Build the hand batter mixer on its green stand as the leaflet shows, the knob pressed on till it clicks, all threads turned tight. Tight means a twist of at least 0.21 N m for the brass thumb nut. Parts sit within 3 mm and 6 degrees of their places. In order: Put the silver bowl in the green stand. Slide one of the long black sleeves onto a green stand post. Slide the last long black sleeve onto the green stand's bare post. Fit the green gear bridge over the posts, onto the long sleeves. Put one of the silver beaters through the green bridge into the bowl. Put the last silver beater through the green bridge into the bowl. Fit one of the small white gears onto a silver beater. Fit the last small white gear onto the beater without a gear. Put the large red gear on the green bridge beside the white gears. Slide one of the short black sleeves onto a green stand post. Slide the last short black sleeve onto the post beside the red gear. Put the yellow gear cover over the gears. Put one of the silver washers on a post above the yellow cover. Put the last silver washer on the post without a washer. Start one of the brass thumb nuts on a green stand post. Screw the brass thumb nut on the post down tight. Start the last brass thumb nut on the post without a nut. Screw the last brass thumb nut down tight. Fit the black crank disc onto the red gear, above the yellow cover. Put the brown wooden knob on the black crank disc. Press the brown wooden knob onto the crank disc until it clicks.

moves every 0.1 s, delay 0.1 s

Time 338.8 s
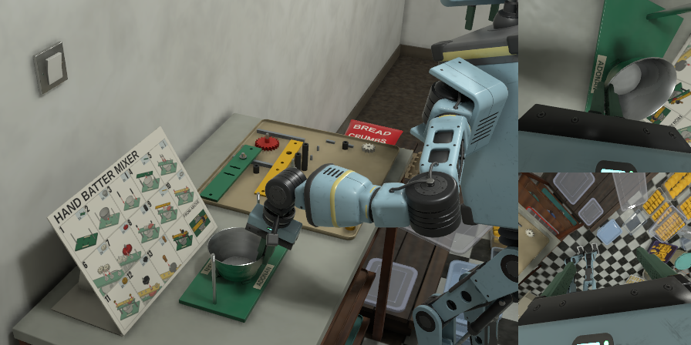C532 R667683755500600501577500564110e741623731 L501751557477597509410475537005e580683516

hold
hold
hold
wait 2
L500488500e503500499
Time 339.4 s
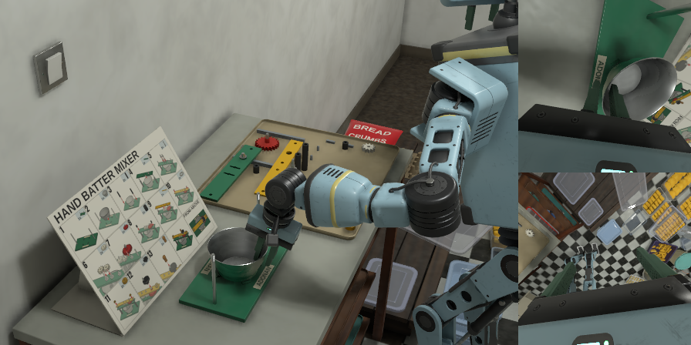C532 R667683755500600501577500564110e741623731 L501751557477597509410476537019e580683516

L500474501500501500500e503499499
L502462507500503500500e501494499
L504457517500506499518e496491500
L508470533499512498500e487492503
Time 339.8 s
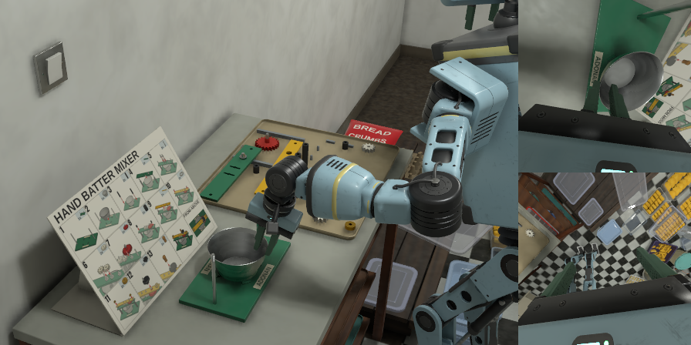C532 R667683755500600501577500564110e741622731 L501744558477597510411475537019e581682516

L512488547498518497500e478497507
L514498553498520497500
L514500554498520497500
L514499554498520498500
